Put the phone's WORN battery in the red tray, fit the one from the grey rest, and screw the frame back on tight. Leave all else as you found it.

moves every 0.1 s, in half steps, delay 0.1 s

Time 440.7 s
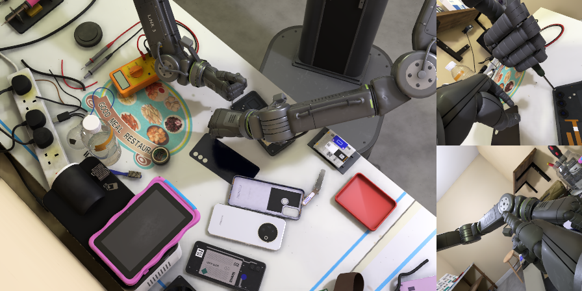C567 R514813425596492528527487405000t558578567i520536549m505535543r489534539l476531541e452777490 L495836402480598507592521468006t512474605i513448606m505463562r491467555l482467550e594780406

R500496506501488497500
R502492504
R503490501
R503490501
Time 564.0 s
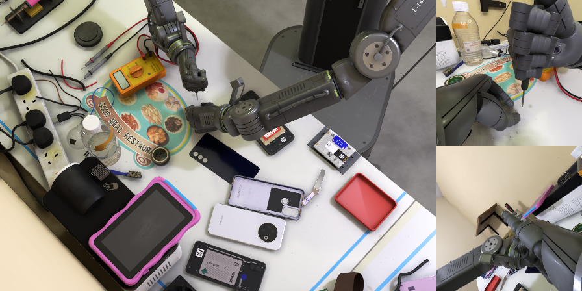C567 R493812418591490459458487410000t559578567i520536549m505535543r489534538l476531541e450773510 L480843419485576563597500524006t513474604i513447606m505463562r492466555l482467550e575784421

R506514489
hold
hold
Lt499500500
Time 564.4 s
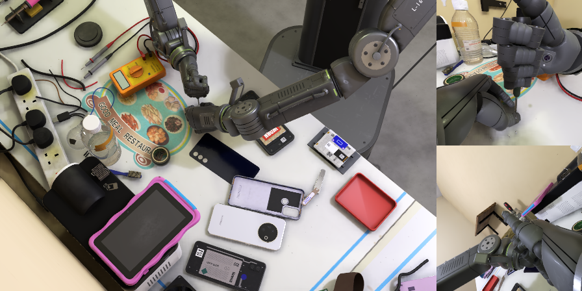C567 R494814417591490459458487410000t559578567i520536549m505535543r489534538l476531541e451775509 L480843419484576563597500524006t513474604i513448606m505463562r492466555l482467550e575784421

hold
hold
hold
Li500500499
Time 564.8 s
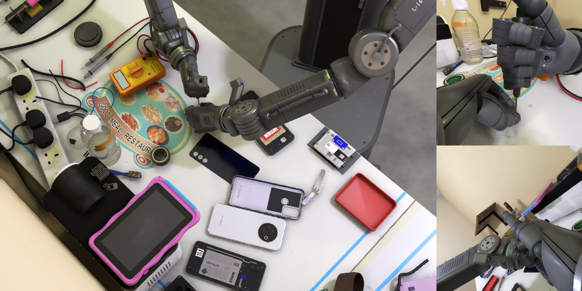C567 R494814417591490459458487410000t559578567i520536549m505535543r489534538l476531541e451775509 L480843419484576563597500524006t513474604i513448606m505463562r492466555l482467550e575784421

hold
hold
R501496502 Li500499501
R498496501498500501500 Lt498500501
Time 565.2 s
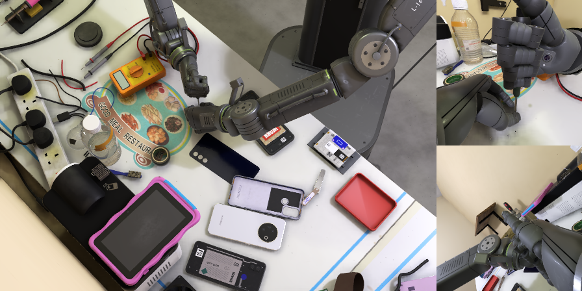C567 R494814417591490459458487410000t559578567i520536549m505535543r489534538l476531541e451775509 L480843420485576563597500524005t513473604i513448605m505463562r492466555l482467550e575784421

hold
Lt498501500
hold
Lt497501500
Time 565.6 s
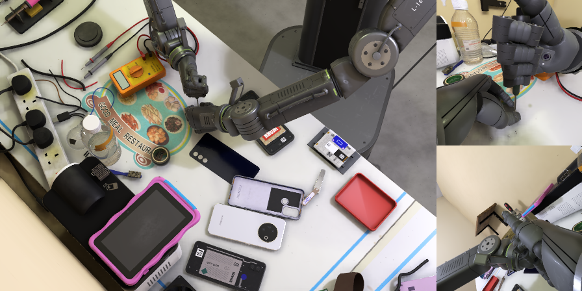C567 R493814417591490459458486410000t559578567i520536549m505535543r489534538l476531541e451775509 L480843420485576563597500524005t513473605i513448606m505463562r492466555l482467550e574784421

Lt497501500
hold
hold
Lt498497500i500504500
